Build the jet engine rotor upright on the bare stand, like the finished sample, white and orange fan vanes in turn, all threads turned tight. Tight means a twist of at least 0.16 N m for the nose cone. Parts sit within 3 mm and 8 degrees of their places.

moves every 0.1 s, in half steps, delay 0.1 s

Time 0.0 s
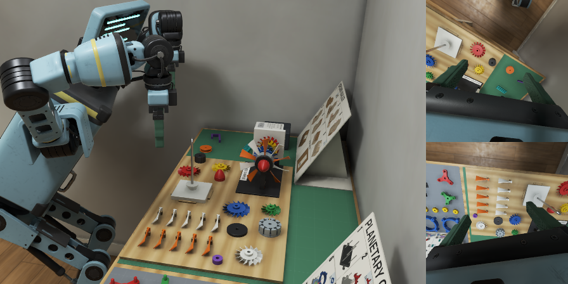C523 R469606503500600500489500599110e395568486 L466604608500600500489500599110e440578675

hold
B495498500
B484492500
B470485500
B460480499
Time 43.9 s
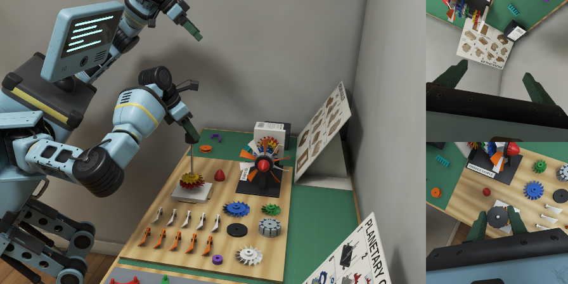C523 R489626551548585522541500409041e434621481 L489562620571570508489500599110e415571665

R498512499
R500506500
hold
hold
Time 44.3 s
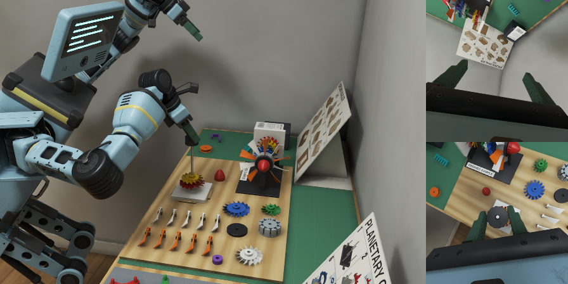C523 R489627551548585522541500409041e434621480 L489562620571570508489500599110e415571665

R498502499
R498518499
R500538500
R500568500
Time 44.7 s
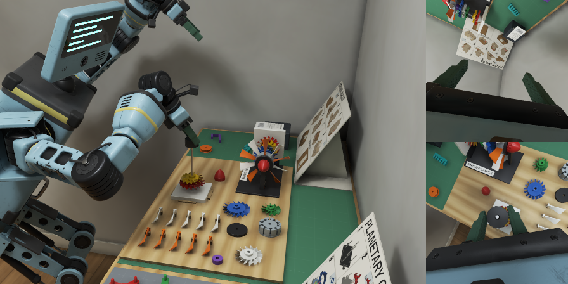C523 R489630551548585522541500409041e434622480 L489562621571570508489500599110e415571665

R500590500
R500594500
R498584499e482532482
R498558499
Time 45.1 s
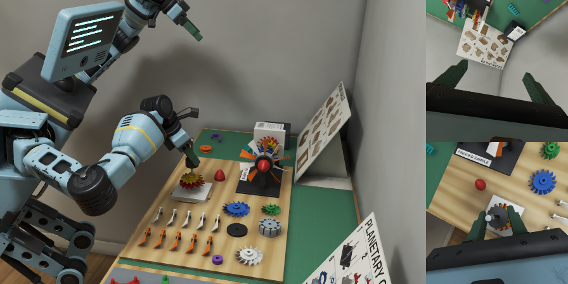C523 R489648551548585522541500409041e431631476 L489562620571570508489500599110e415571665

R500532500500500500515
R500512500
R500504500
hold
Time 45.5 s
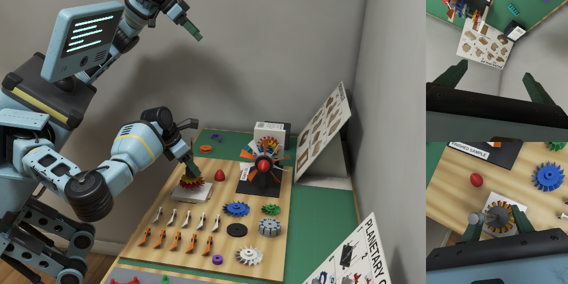C523 R489655551548585522542500409056e429634475 L489562620571570508489500599110e415571665

hold
R500500500
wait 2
R488492494500502500500
R475484487
R458470476500504500500
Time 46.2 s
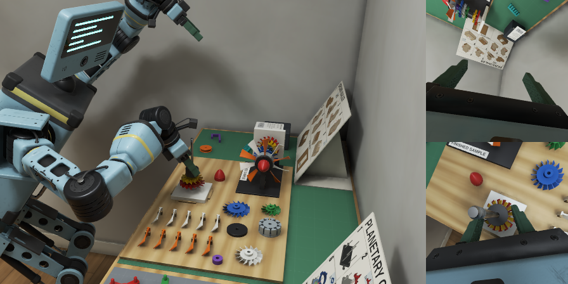C523 R487654550548585521541500409056e429633474 L489562620571570508489500599110e415571665

R453464465500508500486
R475472447500508500500
R512486432500508500500
R543496421500508500500
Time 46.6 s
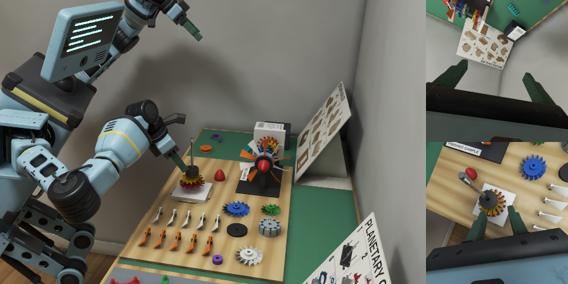C523 R482647539550585519536500407042e420630466 L489562620571570508489500599110e415571665

R560500418500510500500
R576504427500510500500e492498494
R586508441500510500500e512498508
R585508456500508500500
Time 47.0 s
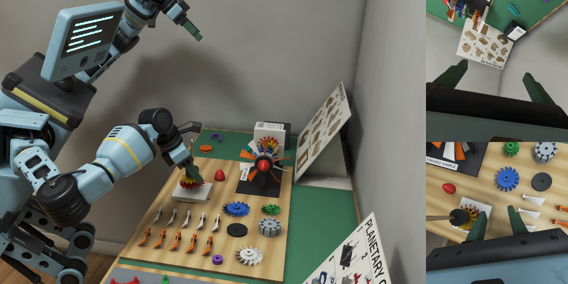C523 R495648525551585516530500405042e417630464 L489562620571570508489500599110e415571665

R579508469500508500500
R557506482
R537504490498504499500
R538504492498504499500
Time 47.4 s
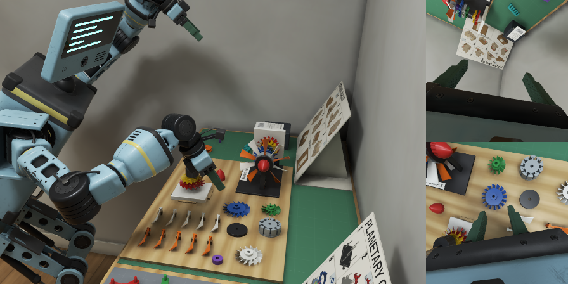C523 R509650519551585514526500403042e423631468 L489562620571570508489500599110e415572665

R554508492501506498500
R577514495501508498500
R595520499500508500500
R601528509500510500500
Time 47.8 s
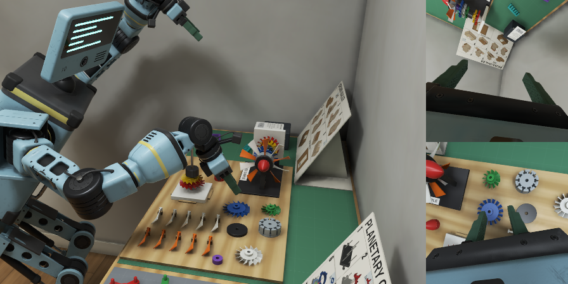C523 R522652517552585511521500402042e429632474 L489562620571570508489500599110e415572665

R598532519498510499500
R594534532498510499500
R584532538501510498500
R562526532
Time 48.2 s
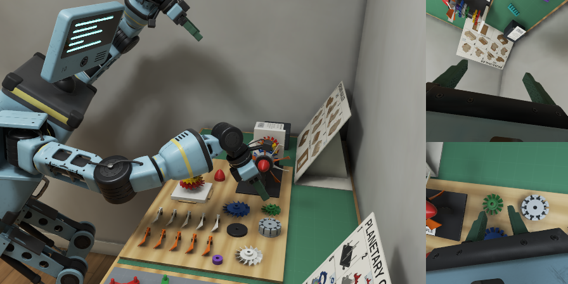C523 R543659521552585508514500401042e442631492 L489562620571570508489500599110e415571665

R539516520499504497500
R517508511
R506502505
hold
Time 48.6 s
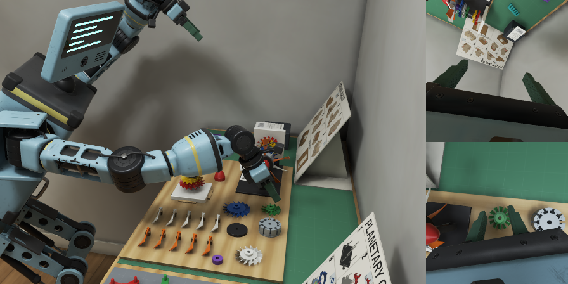C523 R550662525553585506511500401042e447631505 L489562620571570508489500599110e415571665

hold
R498510499500500500492
R496520498
R496530500499500502500
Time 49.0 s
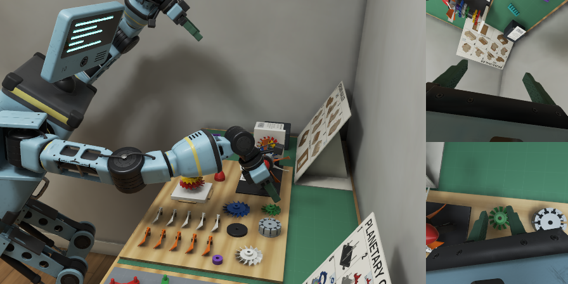C523 R550664525553585506511500401034e447632504 L489562620571570508489500599110e415572665

R497532501
R497530501
R498524499
hold
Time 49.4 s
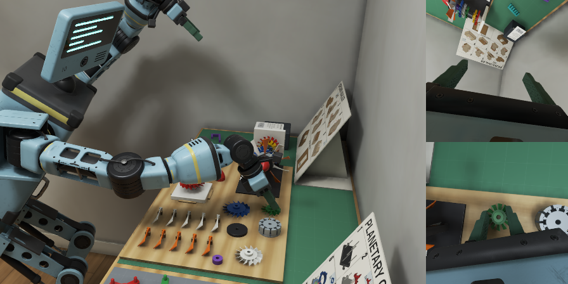C523 R549669525552585506512500401034e447634503 L489562620571570508489500599110e415572665

hold
R500500500500500500466
hold
hold
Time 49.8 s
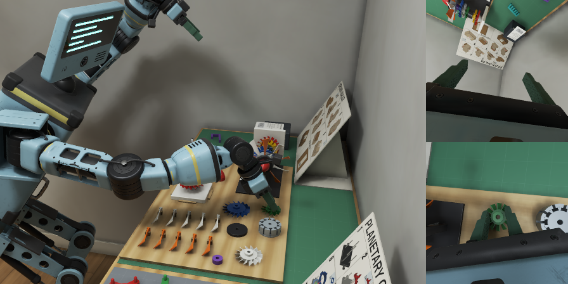C523 R549670525552585506512500401021e446635503 L489562620571570508489500599110e415572665

hold
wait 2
R500486500
R499466502500498500500
R493434505500494500500
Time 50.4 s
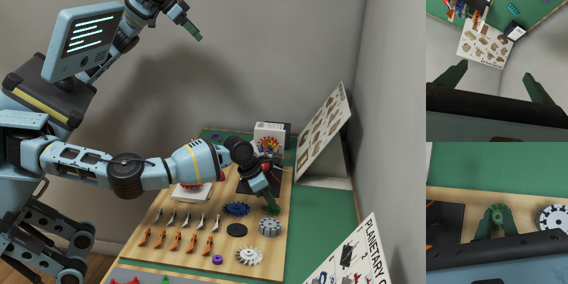C523 R549668525552585506512500401021e446635503 L489562620571570508489500599110e415572665

R483414507500492500500
R471402512500490500500
R460400516500490500500
R457400518500490500500
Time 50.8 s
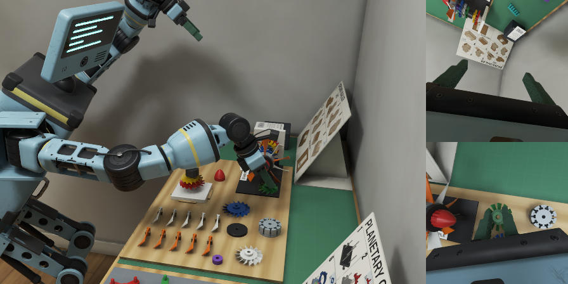C523 R544650527552585509518500402021e446627501 L489562620571570508489500599110e415572665

R455404517502490501500
R451408522502490501500
R444412525500490500500
R434422527499490502500
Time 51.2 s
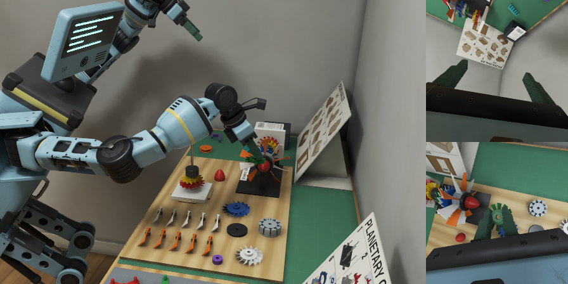C523 R533627532552585514526500403021e443618496 L489562620571570508489500599110e415572665

R431432530499490502500
R441452524500492500500
R455472517500494500500
R466486514
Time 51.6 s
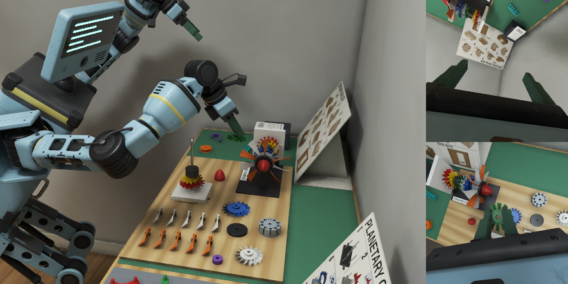C523 R520616538551585516531499405021e441614493 L489562620571570508489500599110e415572665

R469488513502496501500
R449484521500494500500e490494484
R425482531500492500500e485492477
R408490538500492500500
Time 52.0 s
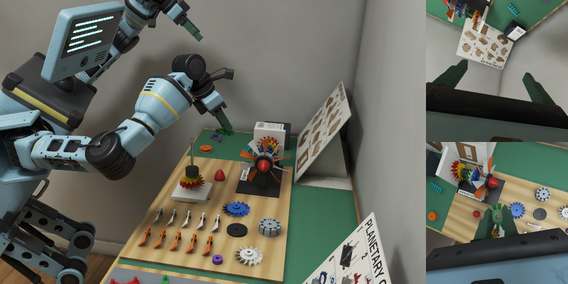C523 R511613541550585518534500406021e440614490 L489562620571570508489500599110e415571665

R406508539499490502500
R416524533501490503500
R433534526501492503500
R460536516
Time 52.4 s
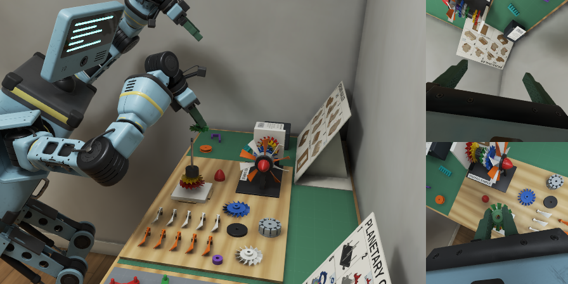C523 R493615549549585521540500408021e436615485 L489562621571570508489500599110e415571665

R485532508
R496520503
R499508502
hold
